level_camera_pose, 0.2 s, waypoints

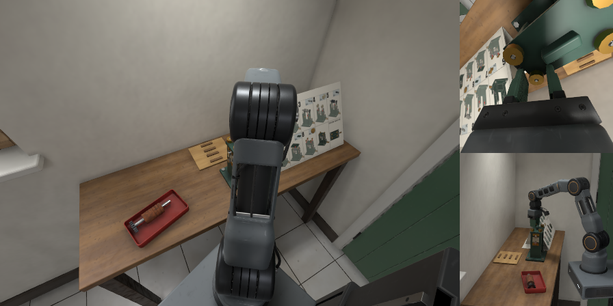R 90 478 583, 0 100 0, -100 0 -6, 34. Base. Head -45 46. Camera 1443, 0 72 70, 100 0 0
R522620396500600500400500494034 B500500500 E500500

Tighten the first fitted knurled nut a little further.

R522615396500600500400500494034
